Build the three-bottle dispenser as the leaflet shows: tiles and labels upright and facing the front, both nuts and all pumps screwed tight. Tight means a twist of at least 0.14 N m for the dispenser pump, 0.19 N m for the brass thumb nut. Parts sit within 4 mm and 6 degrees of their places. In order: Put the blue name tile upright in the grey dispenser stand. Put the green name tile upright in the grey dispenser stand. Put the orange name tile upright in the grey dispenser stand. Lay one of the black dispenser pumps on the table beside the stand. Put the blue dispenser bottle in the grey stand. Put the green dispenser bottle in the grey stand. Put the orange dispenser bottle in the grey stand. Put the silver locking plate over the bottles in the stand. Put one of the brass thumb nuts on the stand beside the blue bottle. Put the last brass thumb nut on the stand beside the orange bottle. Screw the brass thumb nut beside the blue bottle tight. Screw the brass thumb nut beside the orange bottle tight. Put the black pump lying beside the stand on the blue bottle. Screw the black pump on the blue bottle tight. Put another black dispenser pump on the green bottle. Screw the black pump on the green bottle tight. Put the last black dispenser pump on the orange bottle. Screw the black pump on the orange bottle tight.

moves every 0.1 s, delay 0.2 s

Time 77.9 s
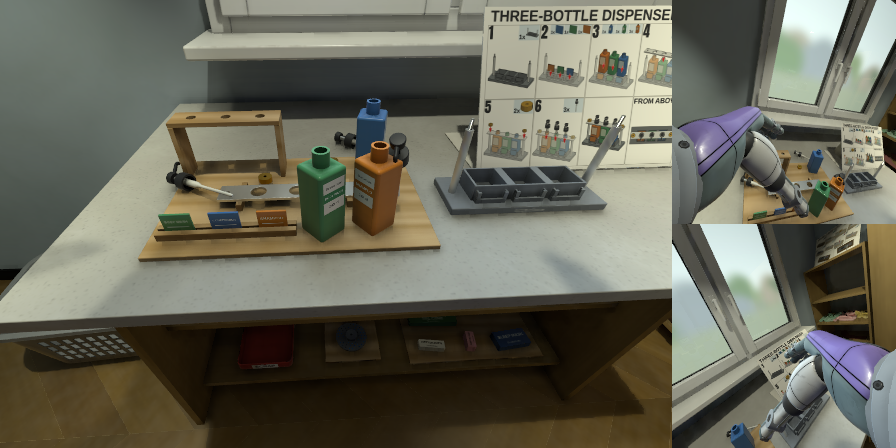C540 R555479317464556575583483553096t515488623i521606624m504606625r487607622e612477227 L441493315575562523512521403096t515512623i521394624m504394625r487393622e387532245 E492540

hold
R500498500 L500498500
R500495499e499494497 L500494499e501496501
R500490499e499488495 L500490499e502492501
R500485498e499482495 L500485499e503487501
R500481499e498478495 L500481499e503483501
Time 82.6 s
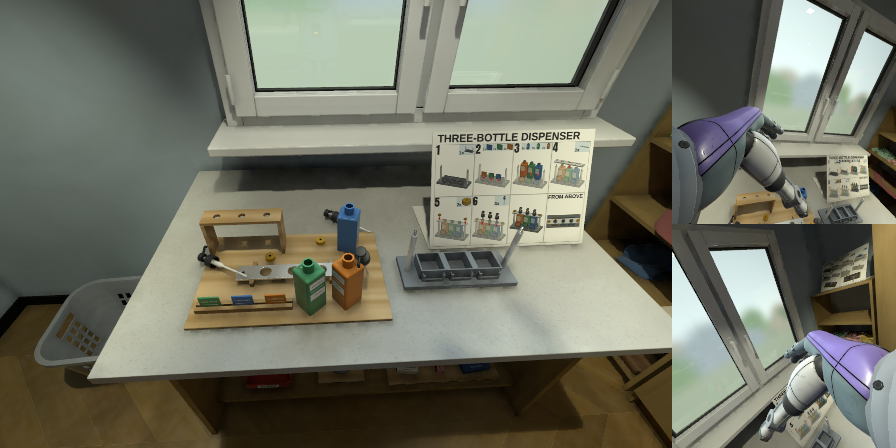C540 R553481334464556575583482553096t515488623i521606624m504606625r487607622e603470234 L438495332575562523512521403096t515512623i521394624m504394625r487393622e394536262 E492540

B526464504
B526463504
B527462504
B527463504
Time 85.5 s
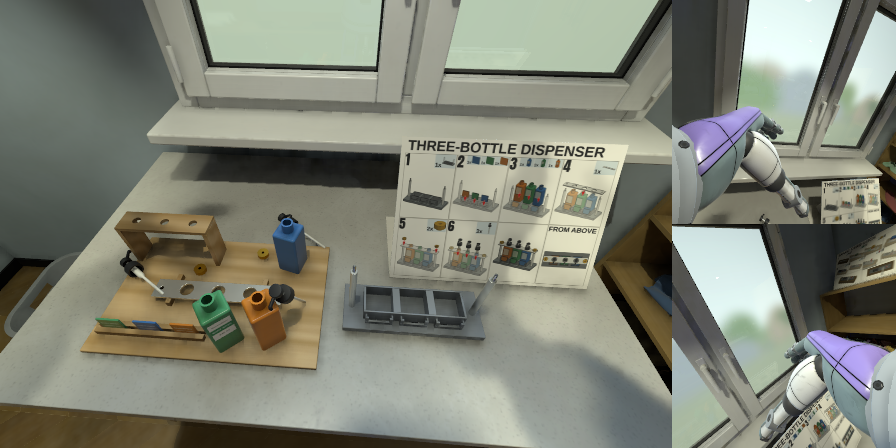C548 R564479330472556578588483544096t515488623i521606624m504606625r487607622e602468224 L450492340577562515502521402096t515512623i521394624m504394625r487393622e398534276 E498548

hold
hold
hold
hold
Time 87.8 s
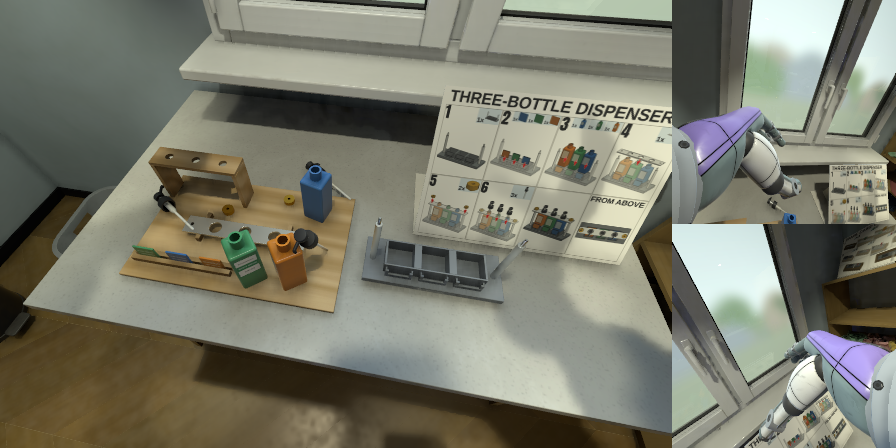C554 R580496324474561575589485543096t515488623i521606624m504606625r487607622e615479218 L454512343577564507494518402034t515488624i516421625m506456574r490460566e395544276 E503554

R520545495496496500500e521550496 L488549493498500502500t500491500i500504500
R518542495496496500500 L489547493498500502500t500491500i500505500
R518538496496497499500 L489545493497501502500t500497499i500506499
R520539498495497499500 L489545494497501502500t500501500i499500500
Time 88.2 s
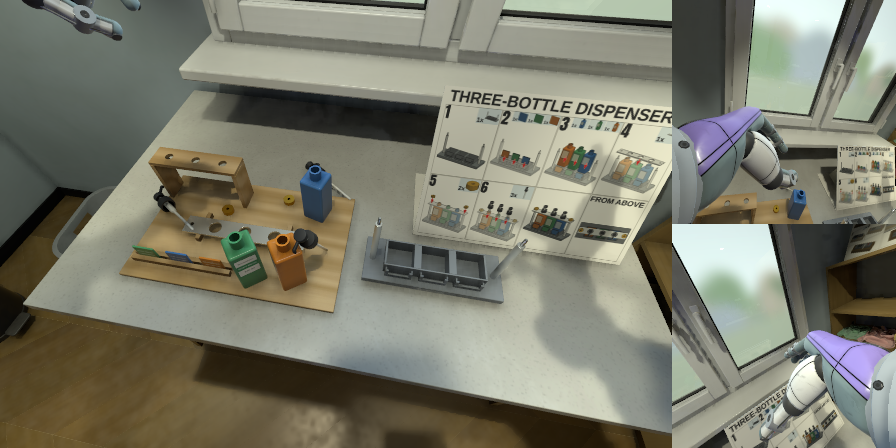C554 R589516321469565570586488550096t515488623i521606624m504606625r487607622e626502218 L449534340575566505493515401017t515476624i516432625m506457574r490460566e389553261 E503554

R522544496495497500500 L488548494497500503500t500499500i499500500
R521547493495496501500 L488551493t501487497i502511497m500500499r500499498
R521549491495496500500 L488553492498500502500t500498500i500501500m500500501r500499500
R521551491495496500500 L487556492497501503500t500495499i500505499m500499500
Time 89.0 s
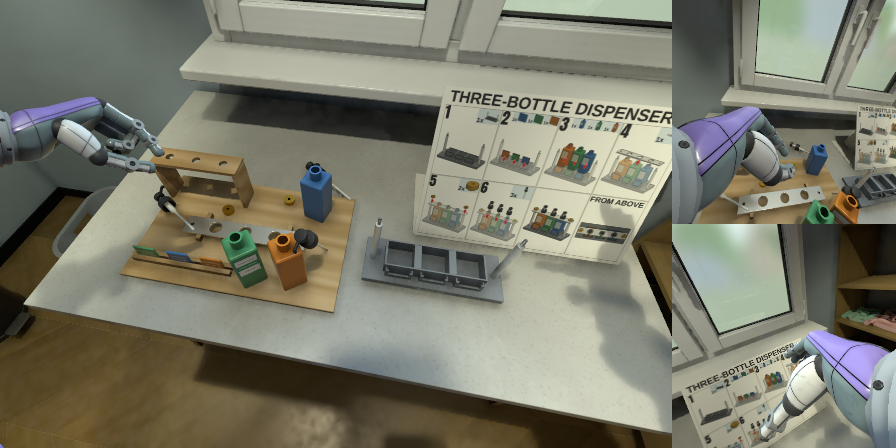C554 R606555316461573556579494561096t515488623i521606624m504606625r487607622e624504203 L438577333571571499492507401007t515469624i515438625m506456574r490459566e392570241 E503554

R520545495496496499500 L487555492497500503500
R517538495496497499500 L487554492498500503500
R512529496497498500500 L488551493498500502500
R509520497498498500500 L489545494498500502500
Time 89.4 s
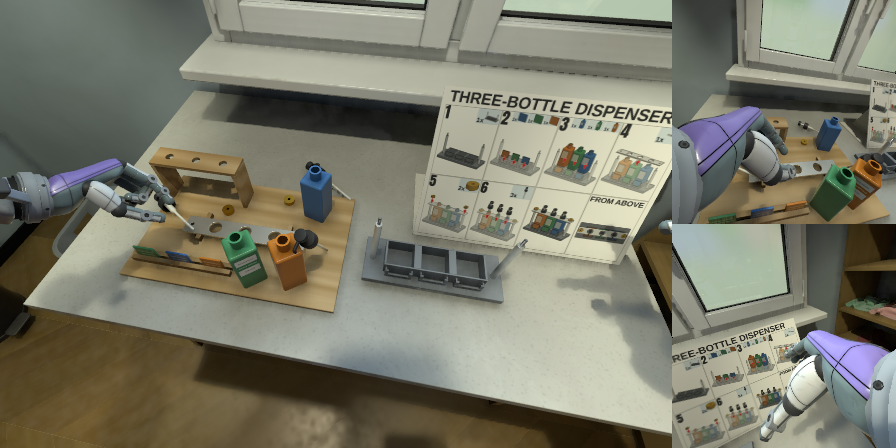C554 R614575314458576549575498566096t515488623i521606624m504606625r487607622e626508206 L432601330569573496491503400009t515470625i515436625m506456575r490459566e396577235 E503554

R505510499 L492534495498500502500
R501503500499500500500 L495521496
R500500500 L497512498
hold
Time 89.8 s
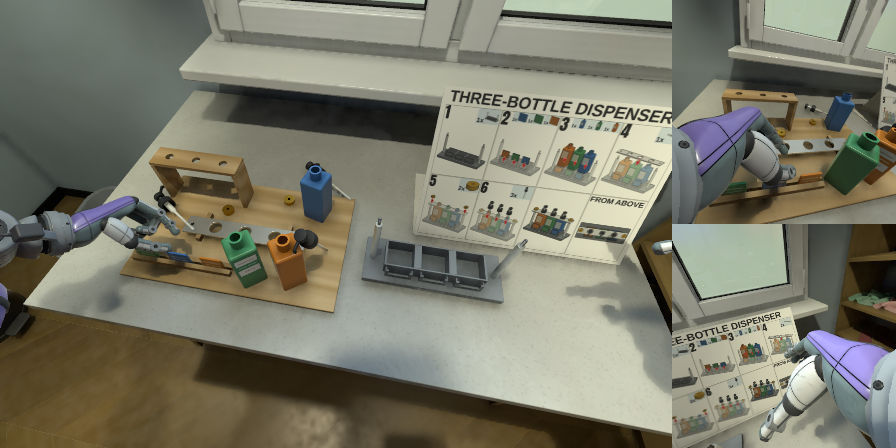C554 R618582313457577546573500568096t515488623i521606624m504606625r487607622e627510208 L428618327567574494491500400009t515470625i515436625m506456575r490459566e400581233 E503554

hold
L500502500
L500506500
L499511500
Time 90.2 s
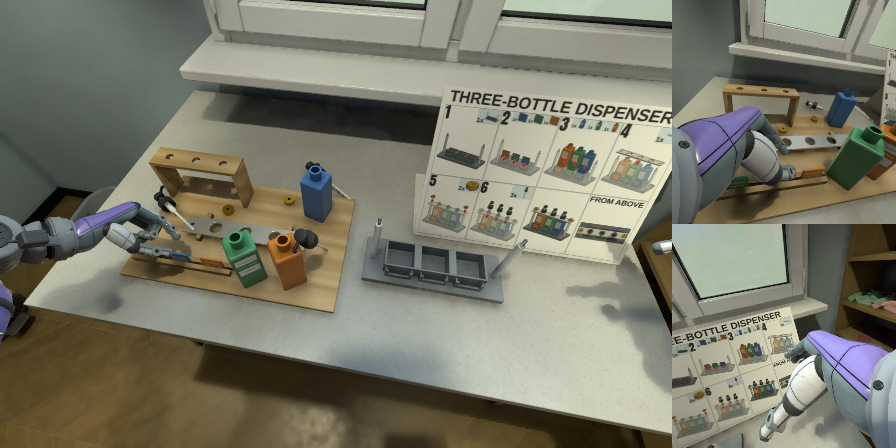C554 R618582313457578546573500568096t515488623i521606624m504606625r487607622e627510208 L428620327567574494491500400009t515470625i515436625m506456575r490459566e401582232 E503554

L499515500
L500517501
L500516501
L499512500499500501500
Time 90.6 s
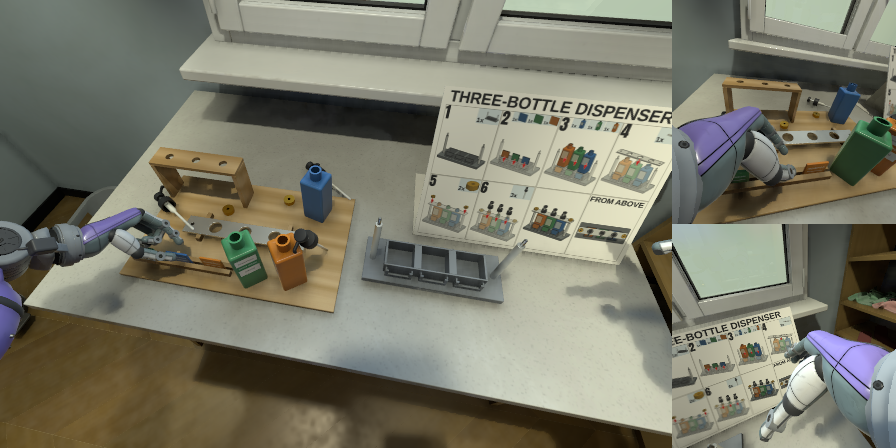C554 R618582313457578546573500568096t515488623i521606624m504606625r487607622e627510208 L428625327567574494491500400009t515470625i515436625m506456575r490459566e402583233 E503554

L499508500
L500504500
hold
hold
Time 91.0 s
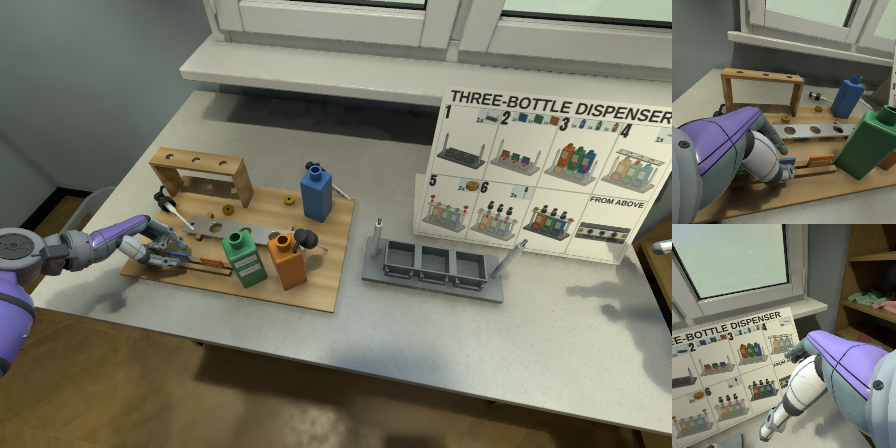C554 R618582313457578546573500568096t515488623i521606624m504606625r487607622e627510208 L427630327566575493491499400009t515470625i515436625m506456575r490459566e404585234 E503554

hold
Lt500494500i500505500
hold
Lt500494500i501505500
Lt500495500i501505500
Lt500495500i501505500
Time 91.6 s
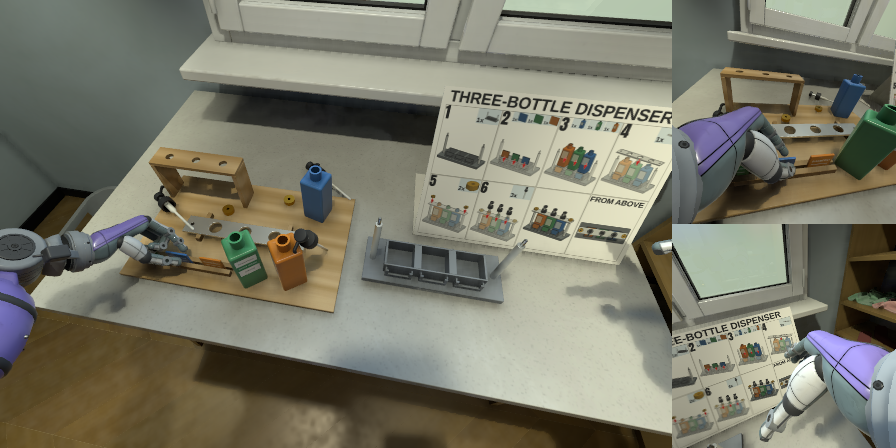C554 R618582313457578546573500568096t515488623i521606624m504606625r487607622e627510208 L428630327566575493491499400003t515466625i515440626m506456575r490459566e404585234 E503554

Lt499495500i500505500
Lt499495500i500505500
Lt500496498i500504498m500500499
Lt501491496i502510496m500500497r500500498
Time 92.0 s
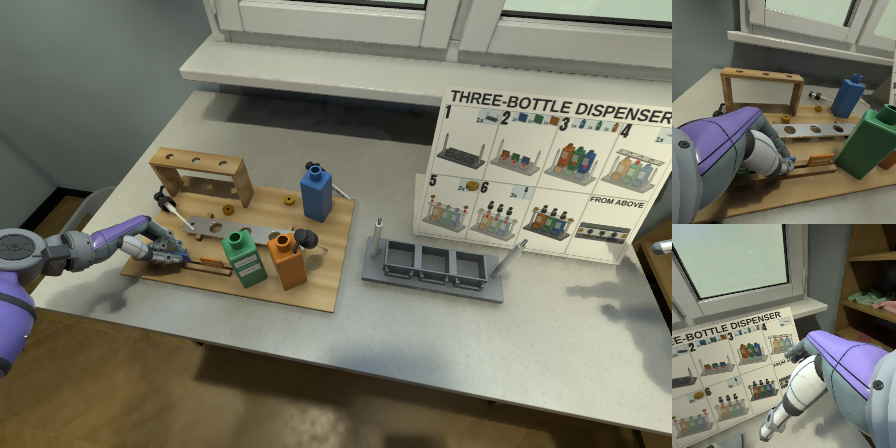C554 R618582313457578546573500568096t515488623i521606624m504606625r487607622e627510208 L428630327566575493491499400000t515461625i516444626m506456575r490459566e404585234 E503554

Lt502486494i503514494r500500497
Lt502485494m500500497r500500497
Li502514494m500500497r500500497
Lt501487495m500500497r500500497
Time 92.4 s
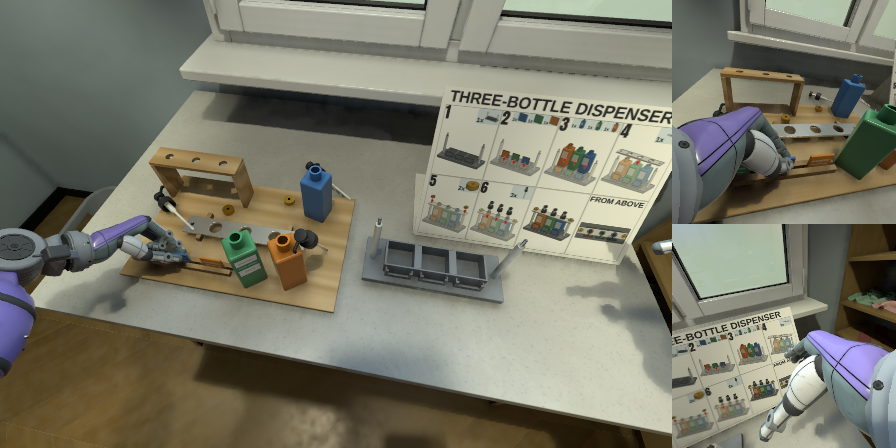C554 R618582313457578546573500568096t515488623i521606624m504606625r487607622e627510208 L427630327566575493491499400000t515460624i517446626m506456572r490459564e404585234 E503554

Lm500500497r500500497
Lm500500497r500500497
L500498500
L500495500t502486495m500500497r500499497
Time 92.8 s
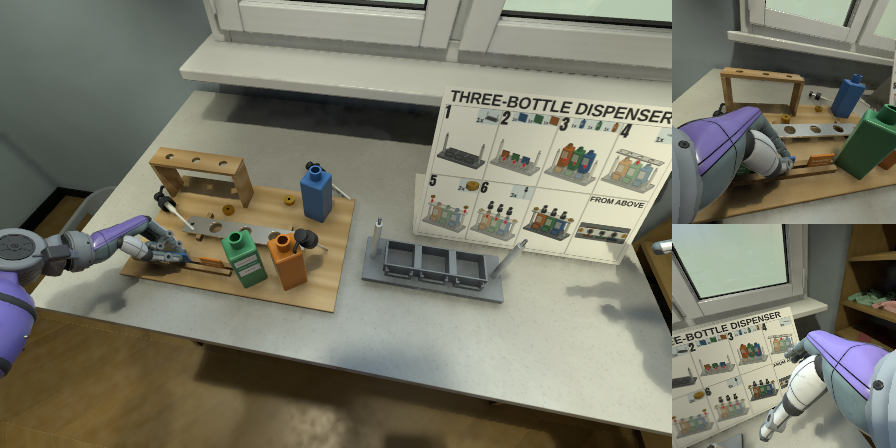C554 R618582313457578546573500568096t515488623i521606624m504606625r487607622e627510208 L428630327566575493491499400000t515460624i516446625m506456569r490459561e404585234 E503554

L501490499
L504485498m500500497r500499498
L508479496
L514473493m500499498r500499499
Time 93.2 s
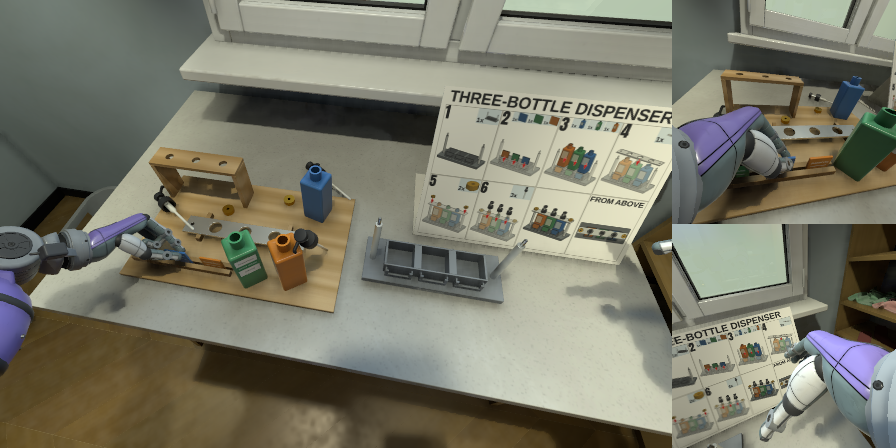C554 R618582313457578546573500568096t515488623i521606624m504606625r487607622e627510208 L428628327566575494491499400000t515460624i516446625m506456565r490458557e404584234 E503554

L521468490
L527468487
L530468485
L532468484
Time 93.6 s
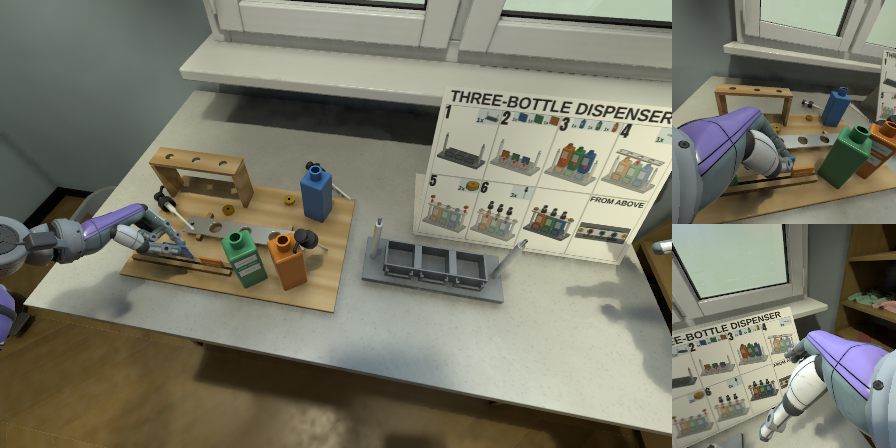C554 R618582313457578546573500568096t515488623i521606624m504606625r487607622e627510208 L434617324566575494491499400000t515460624i516446625m506455563r490457556e400581229 E503554

L532467485500500499500e498498491
L533467485
L533468484
L533468484500500500500
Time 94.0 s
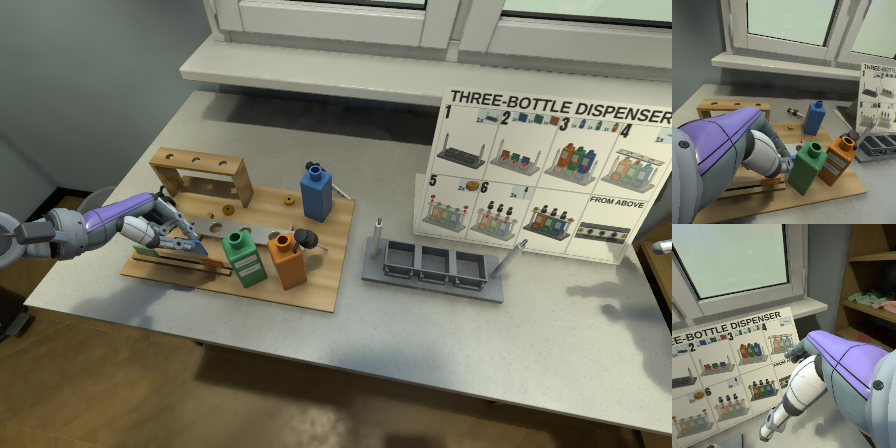C554 R618582313457578546573500568096t515488623i521606624m504606625r487607622e627510208 L447603318566575494491499400000t515460624i516446625m506455563r490457556e398579224 E503554

L534471486
L536475489
L538483495500500499500
L539492505e514515529
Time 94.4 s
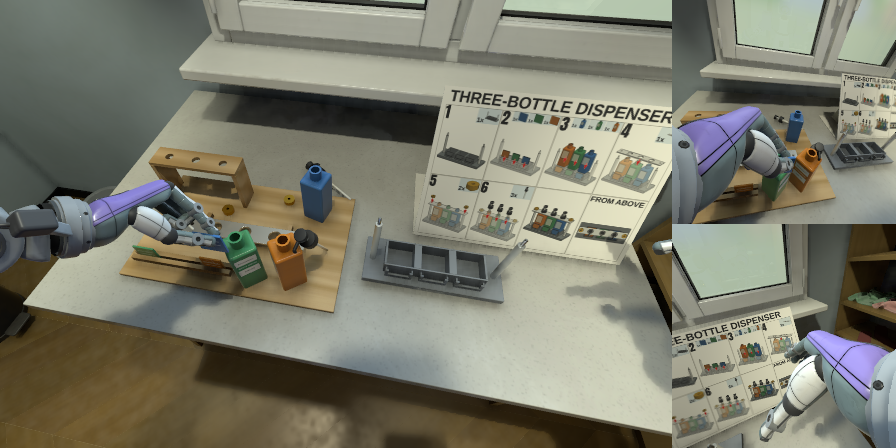C554 R618582313457578546573500568096t515488623i521606624m504606625r487607622e627510208 L461589311566575494492499400000t515460624i516446625m506455563r490457556e398578225 E503554

L542499511
L546503510
L552504506500499500500
L554502502
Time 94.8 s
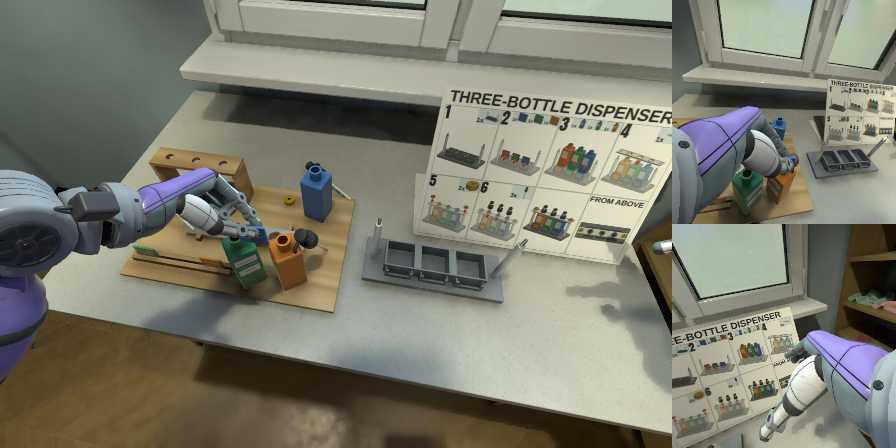C554 R618582313457578546573500568096t515488623i521606624m504606625r487607622e627510208 L478585312566575494492499400000t515460624i516446625m506455563r490457556e403583237 E503554

L555500497
L554499492
L552498488
L549498484
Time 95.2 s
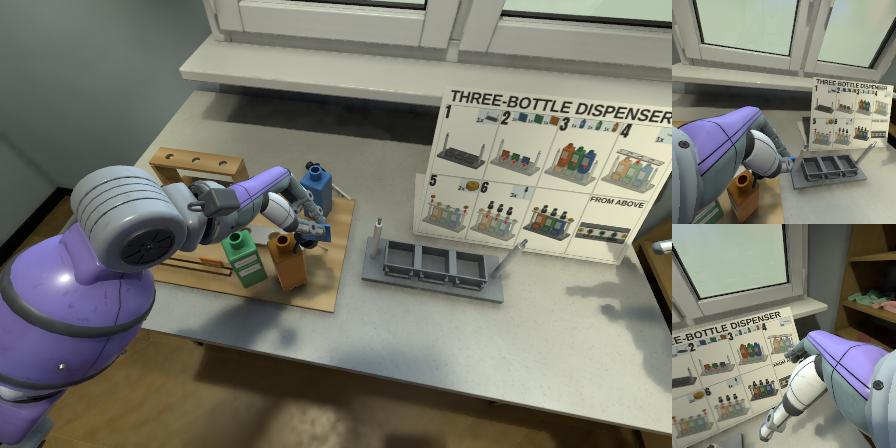C554 R618582313457578546573500568096t515488623i521606624m504606625r487607622e627510208 L501586313566575495493499400000t515460624i516446625m506455563r490457556e420593250 E503554

L544501483
L538506484
L535513491
L536521500e517502503
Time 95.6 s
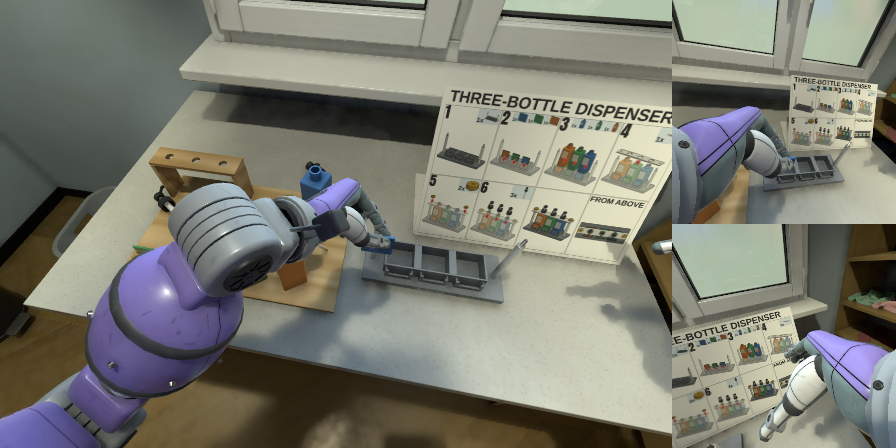C554 R618582313457578546573500568096t515488623i521606624m504606625r487607622e627510208 L522586308566575495493499400000t515460624i516446625m506455563r490457556e439599255 E503554

L539527507500499500500e510497514
L538529509e510496515
L538530510e517499507
L537530510e524501501
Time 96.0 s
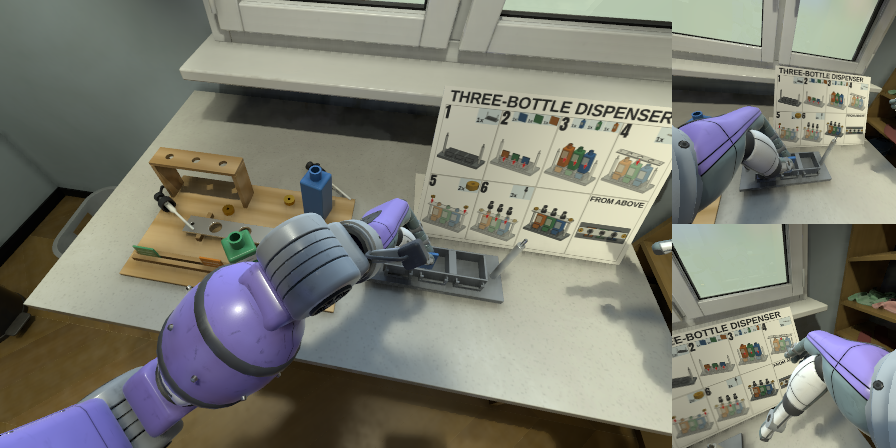C554 R618582313457578546573500568096t515488623i521606624m504606625r487607622e627510208 L538594307566575495493499400000t515460624i516446625m506455563r490457556e447600257 E503554

L537529509e526501499
L536528509e527500499
L533526509e526499500
L528523508e521498503
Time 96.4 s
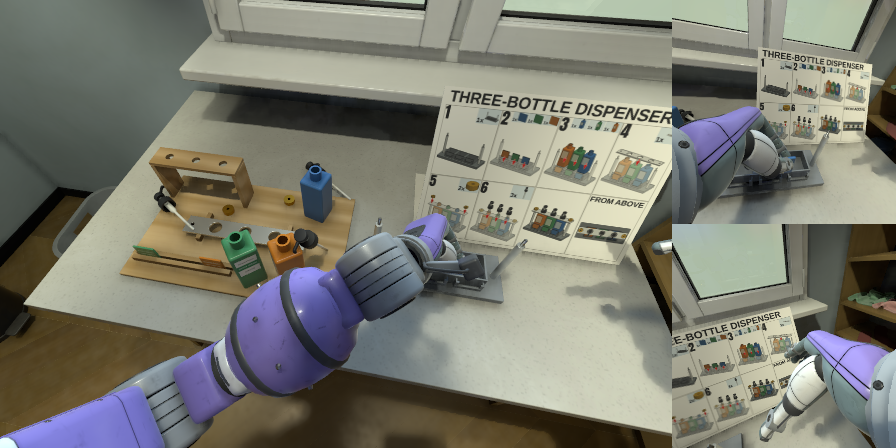C554 R618582313457578546573500568096t515488623i521606624m504606625r487607622e627510208 L554607311566575495494499400000t515460624i516446625m506455563r490457556e457600259 E503554

L521517506e513496508
L514511504e507495509
L507506503e503497506
Le501499502
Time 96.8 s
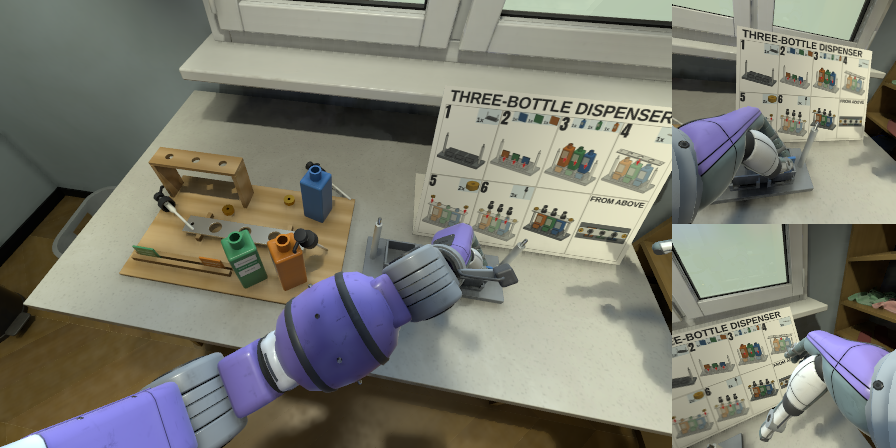C554 R618582313457578546573500568096t515488623i521606624m504606625r487607622e627510208 L566616314566575495493499400000t515460624i516446625m506455563r490457556e466599260 E503554

hold
L500500500
hold
L500502500500501500500
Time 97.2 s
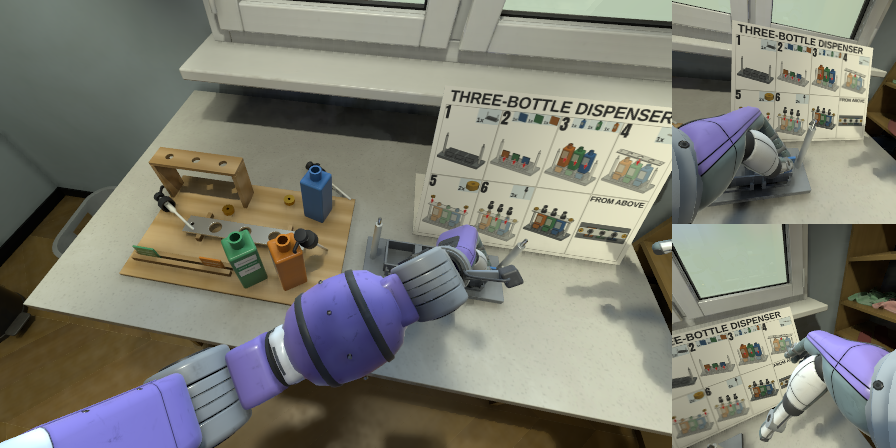C554 R618582313457578546573500568096t515488623i521606624m504606625r487607622e627510208 L568618314566575495494499400000t515460624i516446625m506455563r490457556e467598262 E503554

L500504500501503501500
L499506501501503502500
L499507501
L500506501
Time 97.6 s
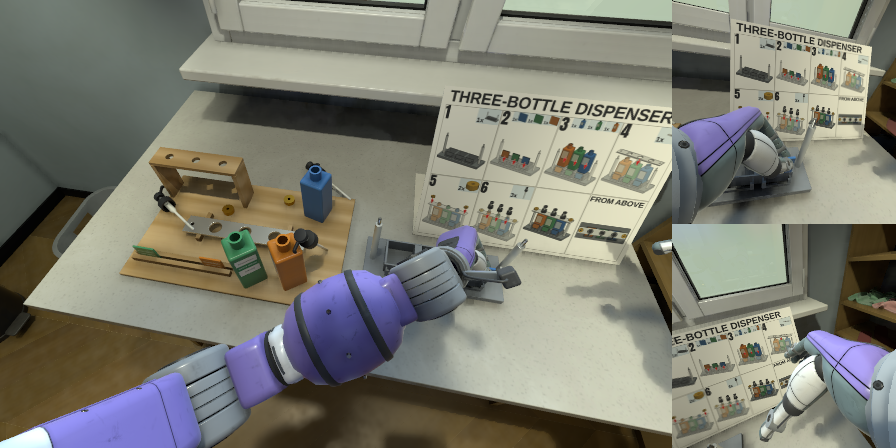C554 R618582313457578546573500568096t515488623i521606624m504606625r487607622e627510208 L568619314566575495492500400000t515460624i516446625m506455563r490457556e466598262 E503554

L501505501
L501505501
L500506500
L500507500
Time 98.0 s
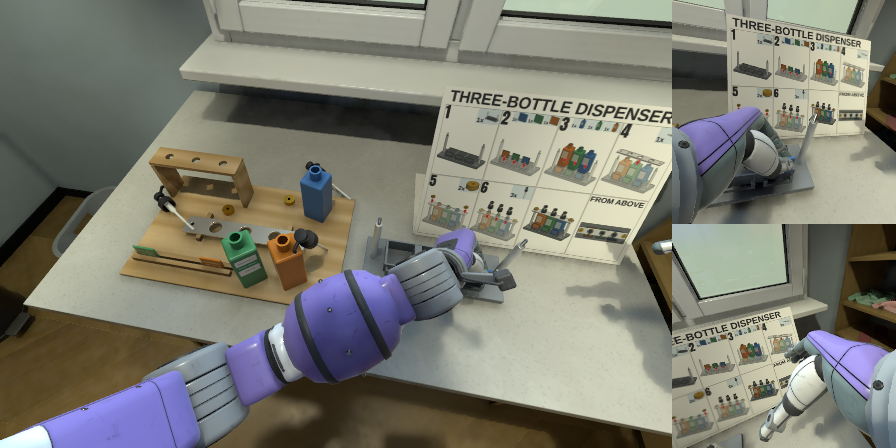C554 R618582313457578546573500568096t515488623i521606624m504606625r487607622e627510208 L568621315565576494491500400000t515460624i516446625m506455563r490457556e466598263 E503554

L500508500
L500509500
L499510500
L500509500e498500501
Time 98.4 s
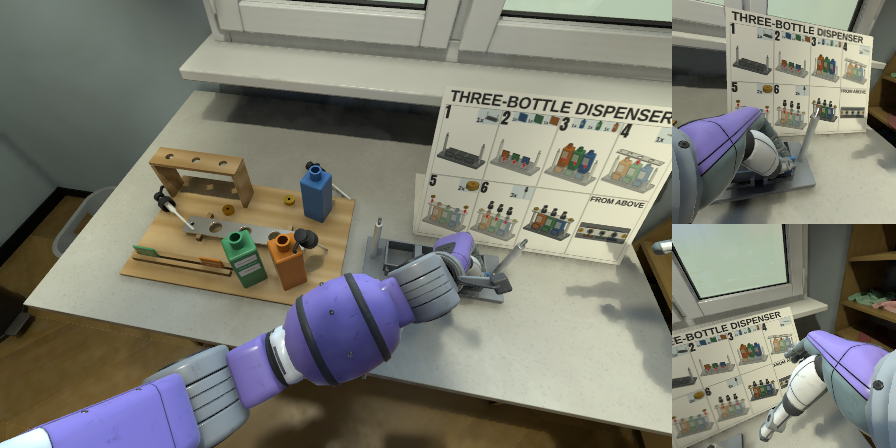C554 R618582313457578546573500568096t515488623i521606624m504606625r487607622e627510208 L568624315565576494491500400000t515460624i516446625m506455563r490457556e466598262 E503554

L500506500
L500504500
hold
hold
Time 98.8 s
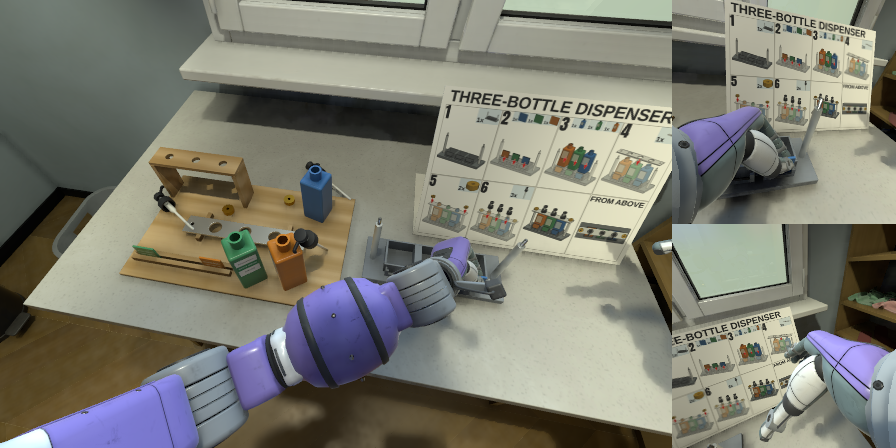C554 R618582313457578546573500568096t515488623i521606624m504606625r487607622e627510208 L568627315565576494491500400000t515460624i516446625m506455563r490457556e466598262 E503554

Lt503486495
hold
Lt501493498i501507498
L500499500500500501500t499500500i500501500
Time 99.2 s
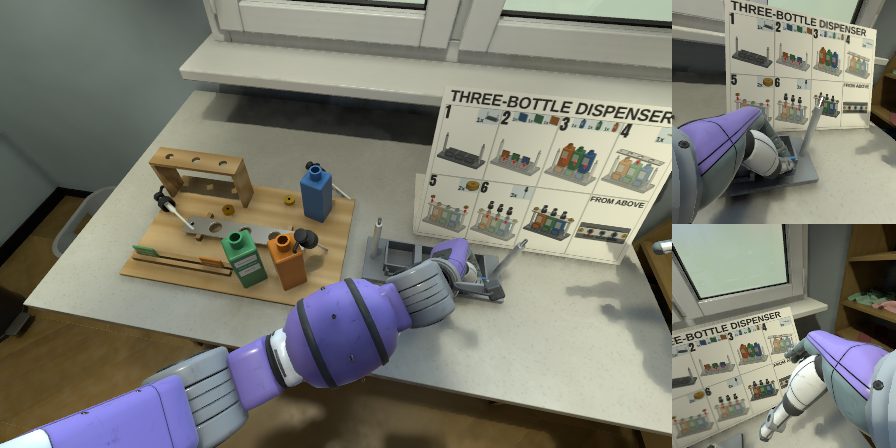C554 R618582313457578546573500568096t515488623i521606624m504606625r487607622e627510208 L568628315565576494491500400000t515460624i516446625m506455563r490457556e466598261 E503554

Lt500501500i500499500
L500500500500501500500t500501500i500499500
L500499500500500499500t500502499i500498499
L499495500500500499500t500502500i499497500
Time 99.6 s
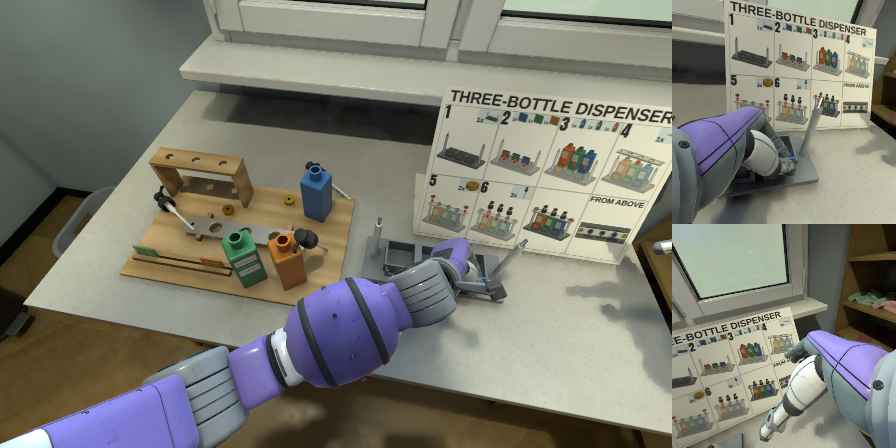C554 R618582313457578546573500568096t515488623i521606624m504606625r487607622e627510208 L568628315564576494491500400000t515462624i516445626m506455563r490457556e466598262 E503554

L500488500t500506500i499493500m500501504r500501504
L500483501i499494500r500502506
L500481500m500501508r500503507
L500486500m500500505r500501505
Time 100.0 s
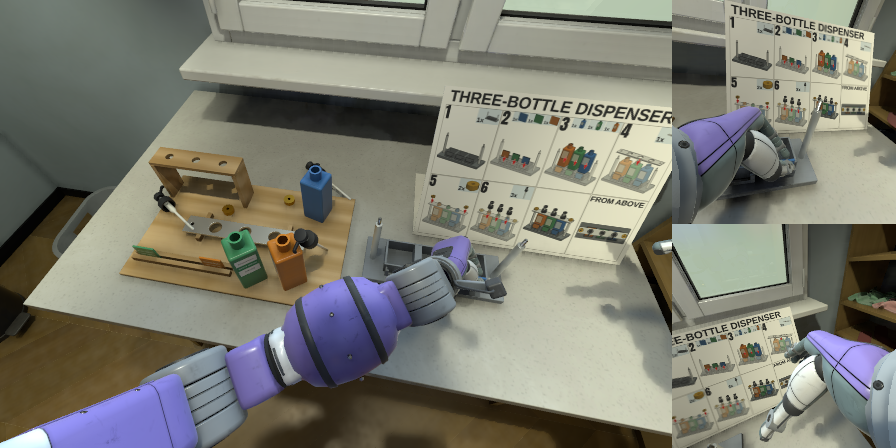C554 R618582313457578546573500568096t515488623i521606624m504606625r487607622e627510208 L568626314565576494490500400001t515464624i516441625m506455564r490458557e466598262 E503554

L500491500m500499504r500500504
Lm500500502
Lm500500502
Lm500500502r500500501
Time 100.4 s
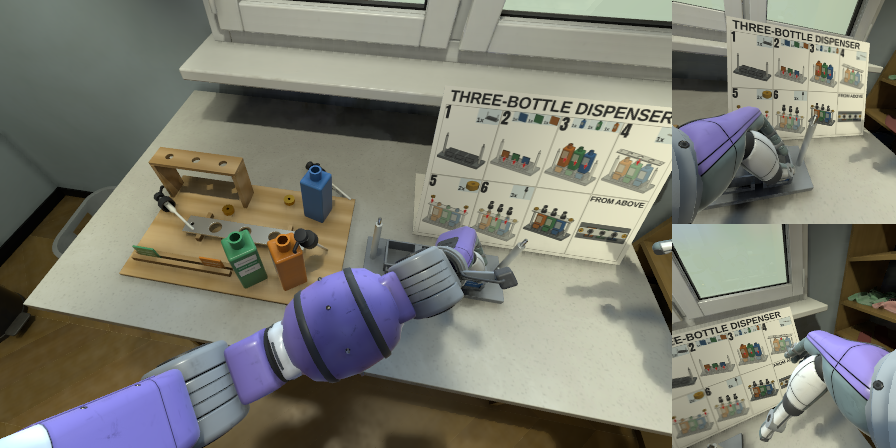C554 R618582313457578546573500568096t515488623i521606624m504606625r487607622e627510208 L568619315565576494490500400006t515468624i515437625m507456571r490460564e466598263 E503554

Lm500500502
L499500500500500501500
L499499500501500502500
L498499501501499503500
L497501501501499504500
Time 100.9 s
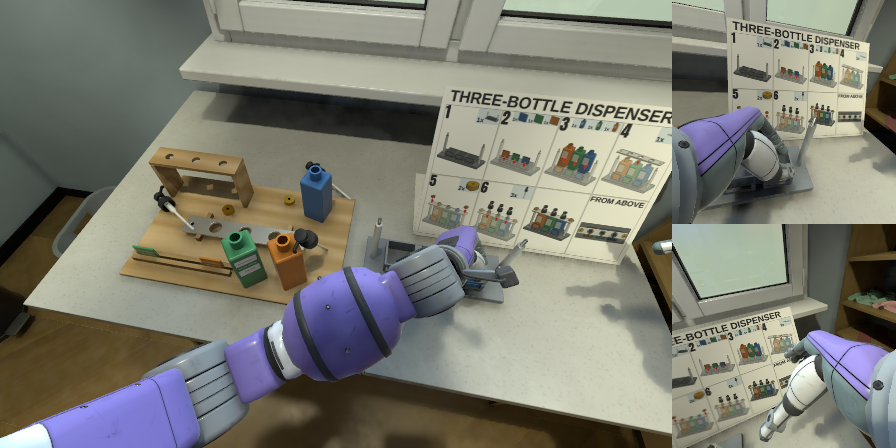C554 R618582313457578546573500568096t515488623i521606624m504606625r487607622e627510208 L568619315564576494490500400006t515468624i515437625m507456574r490460566e466597263 E503554

L497505500501499505500
L498508500501499504500
L498511500501500503500
L499512500e498500501
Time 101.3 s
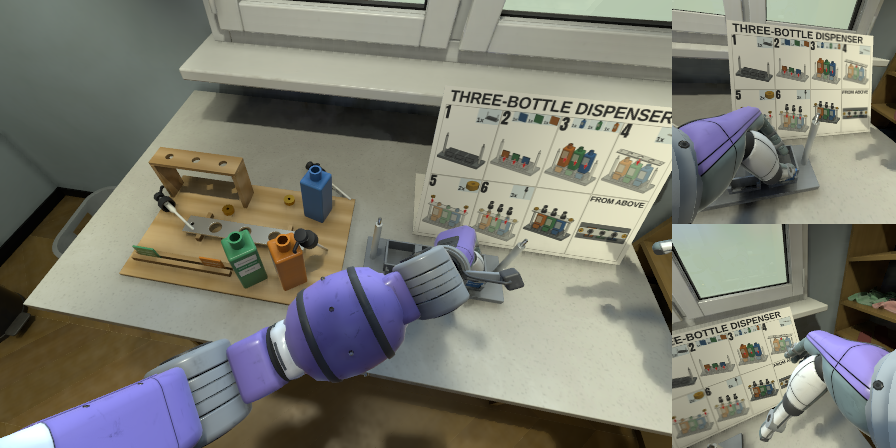C554 R618582313457578546573500568096t515488623i521606624m504606625r487607622e627510208 L567620315560580496492501400006t515468624i515437625m507456574r490460566e467597263 E503554

L499510500e498500501
L500507500e499500500
L500505500
hold
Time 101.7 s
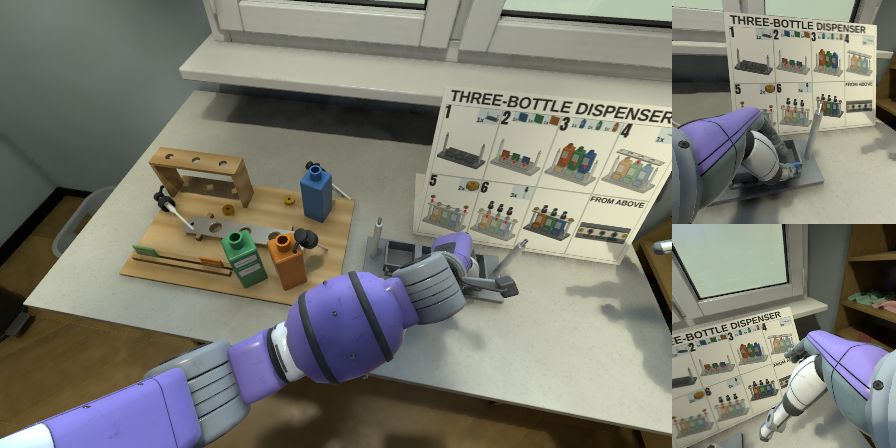C554 R618582313457578546573500568096t515488623i521606624m504606625r487607622e627510208 L566625315558581496491502400006t515468624i515437625m507456574r490460566e466597263 E503554

hold
hold
Lt500495500i500504500
hold
Li500504500
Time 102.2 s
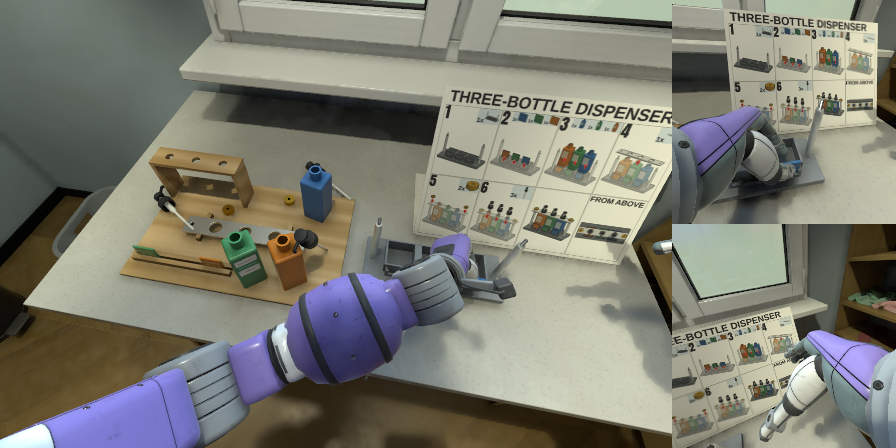C554 R618582313457578546573500568096t515488623i521606624m504606625r487607622e627510208 L566626315558581496491502400006t515468624i515437625m507456574r490460566e466597263 E503554

Lt500496500i500504500
Lt500496500i500504500
Lt500496500i500505500
Lt500496500i500505500
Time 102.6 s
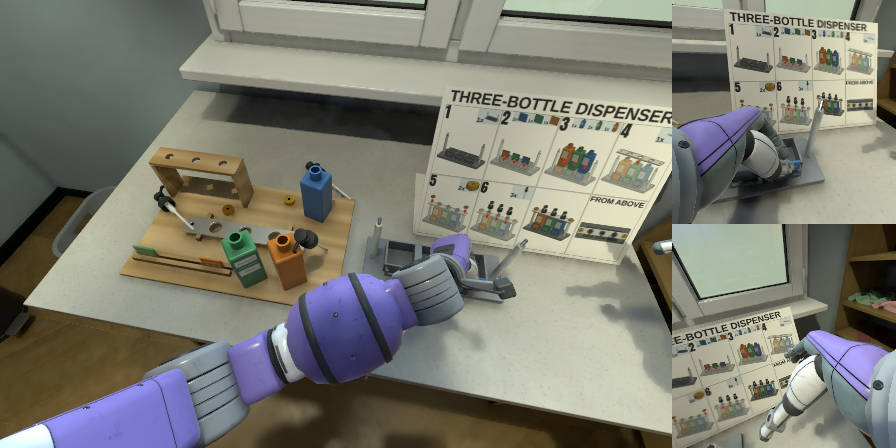C554 R618582313457578546573500568096t515488623i521606624m504606625r487607622e627510208 L566626315558581496491502400000t515462624i516443625m507456574r490460566e466597263 E503554

Lt500496500i501505500
Lt501496498i501504498
L500500500t501493497i501507497m500500497r500500497
Lt501495498i501504498
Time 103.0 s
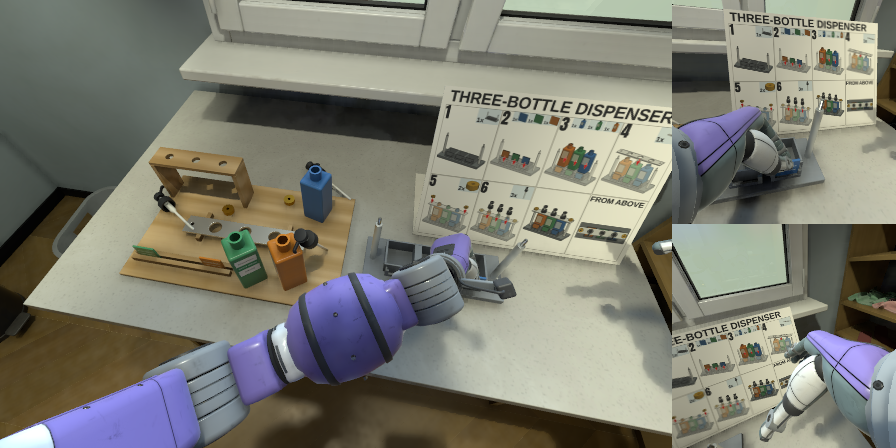C554 R618582313457578546573500568096t515488623i521606624m504606625r487607622e627510208 L566626315558581496491502400000t515459625i516447626m507456574r490460566e466597263 E503554

Lt500494498i501506498m500500497r500500497
Lm500500497r500500497
Lm500500497
Lm500500497r500500497
Lm500500497r500499498
Lr500499498
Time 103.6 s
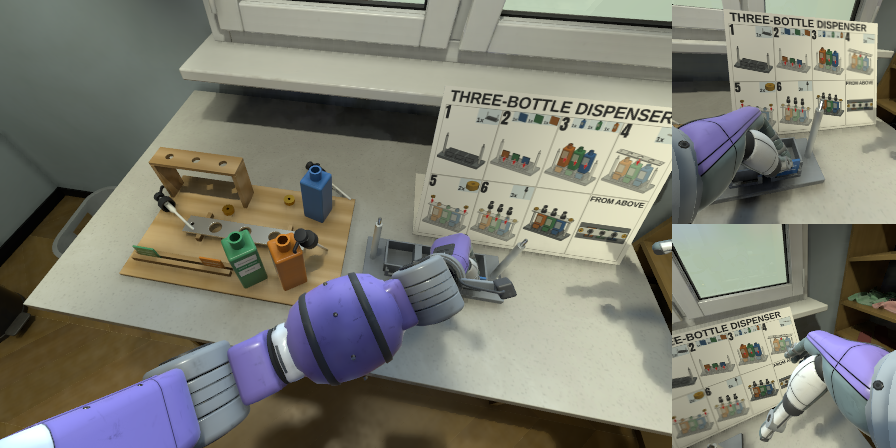C554 R618582313457578546573500568096t515488623i521606624m504606625r487607622e627510208 L566626315558581496491502400000t515458624i517448625m507456569r490460561e466597263 E503554

Lm500499498
Lr500499499
hold
L500498500
L500495500
L500490500500499499500
L500486500499499498500t501492498i501508498r500500499
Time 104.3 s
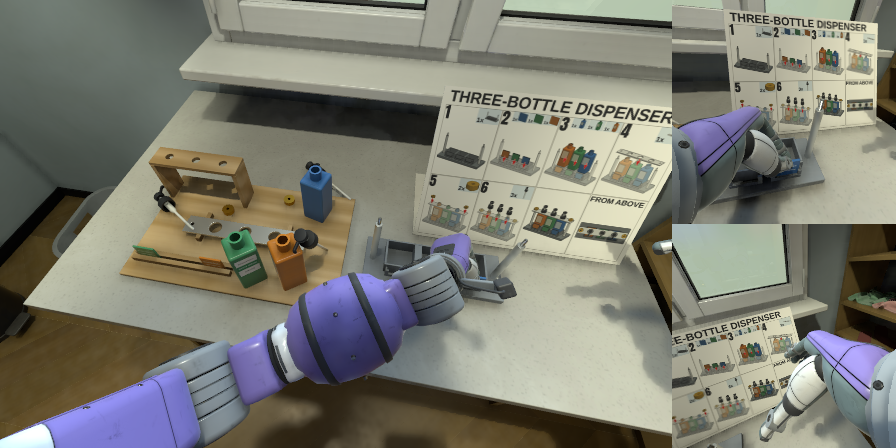C554 R618582313457578546573500568096t515488623i521606624m504606625r487607622e627510208 L566625315558581496491502400000t515458624i517448625m507455565r490458558e466597263 E503554

L500486500499499496500t501490497i501509497m500500499
L500488500499499495500t502489497i502511496m500500498r500499498
L500493500498499494500t501487496i502513495
L500497500499499494500t502486495i503514495
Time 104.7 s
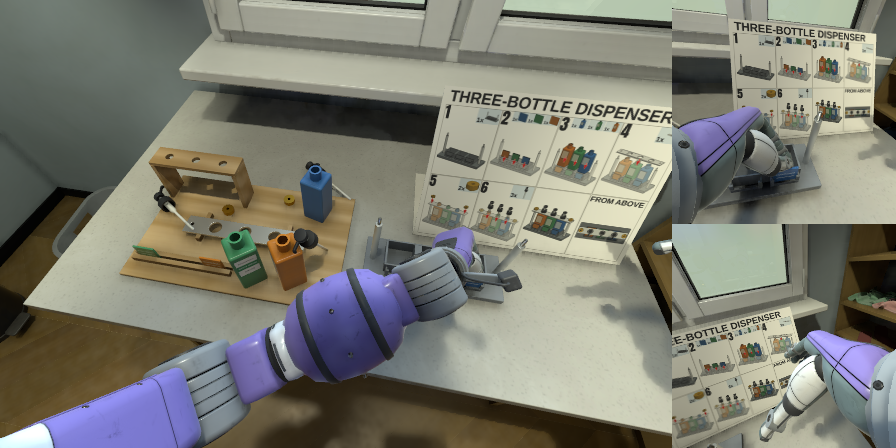C554 R618582313457578546573500568096t515488623i521606624m504606625r487607622e627510208 L566620315561579497493501400000t515458624i516448626m507455565r490458558e466597263 E503554

Lt502485494i503514494m500500499
L500500500500499499500i502515494
L500500500
hold
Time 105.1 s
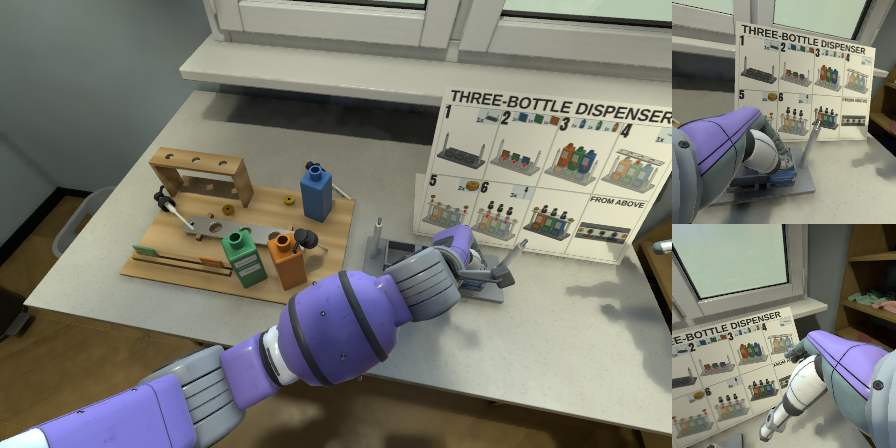C554 R618582313457578546573500568096t515488623i521606624m504606625r487607622e627510208 L567618315566575496494500400000t515457624i519448626m507455563r490457556e465598262 E503554

hold
L495497500t502488496i502513495m500500501
L487494501t502498499i501503498m500501505r500502504
L476488503t501510500i499492499m500501509r500502507e478499506
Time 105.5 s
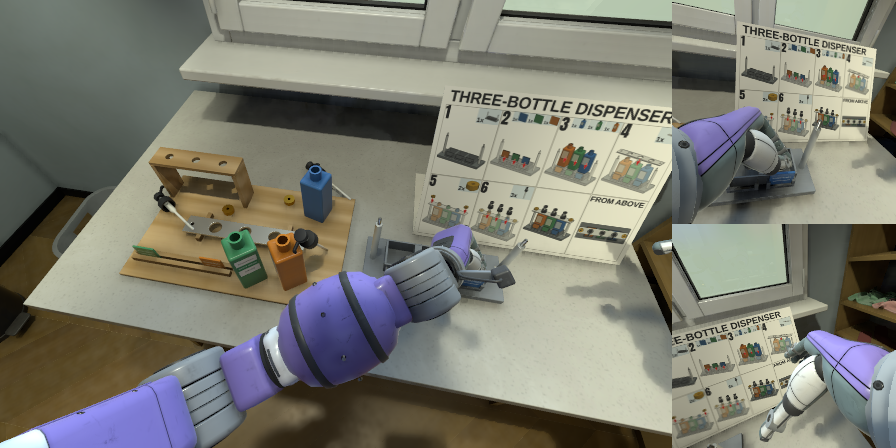C554 R618582313457578546573500568096t515488623i521606624m504606625r487607622e627510208 L566618315567575497495500400000t514457624i516448626m507455563r490457556e465598261 E503554

L467482504500501501500t501513500i499488500m499499507r500501507
L459477505m500500502r500501506
L452475506500501501500m500500502
L450474506500501502500m500500502e458491508
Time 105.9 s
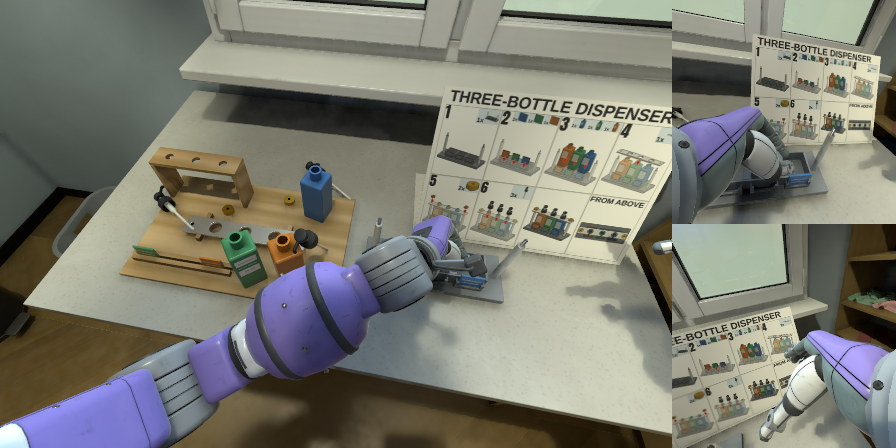C554 R618582313457578546573500568096t515488623i521606624m504606625r487607622e627510208 L555612316566575496494500400004t515467624i516439625m506455571r490459563e457598263 E503554

L449473506e457487509
L449474505m500500502e456485507
L450477505500500502500e456483503
L448481506m500501501
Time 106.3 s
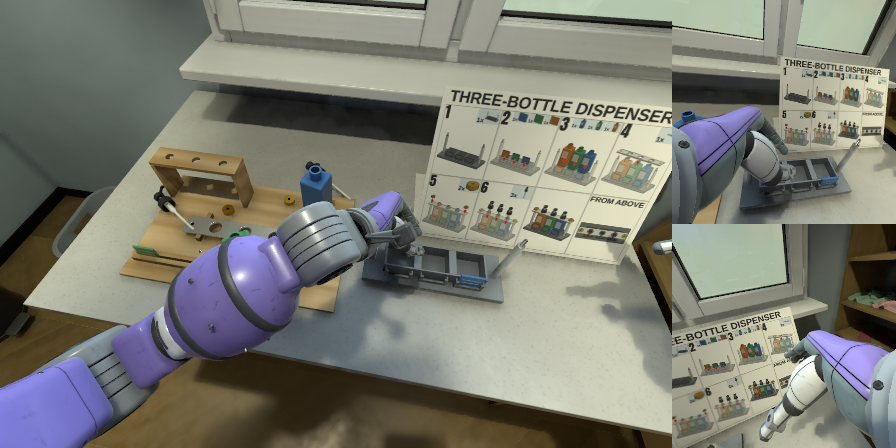C554 R618582313457578546573500568096t515488623i521606624m504606625r487607622e627510208 L534601318565576496494500400010t515470624i516436626m506455573r490460566e439595266 E503554

L446486507499501501500
L445493506499501501500
L444496506500501502500
L443499507
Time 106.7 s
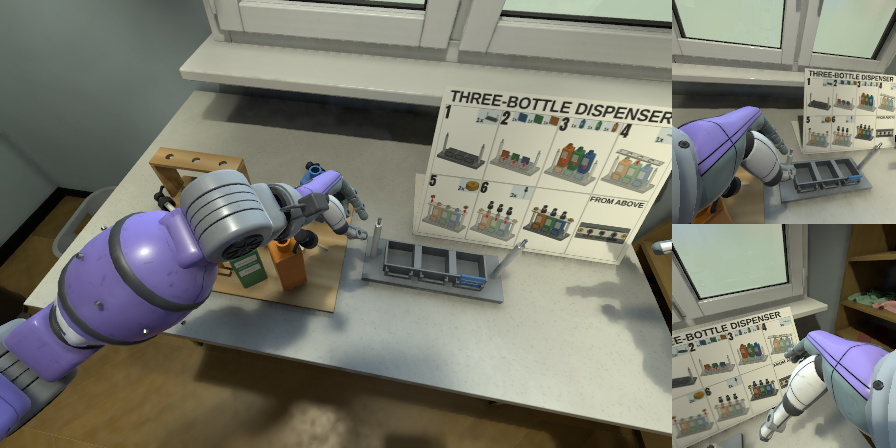C554 R618582313457578546573500568096t515488623i521606624m504606625r487607622e627510208 L511594321563577496493500400010t515471624i516436626m506456574r490460566e420587265 E503554

L444500506e453462478
L443500506500500501500e455456477
L442500507500500502500
L444501507500501502500
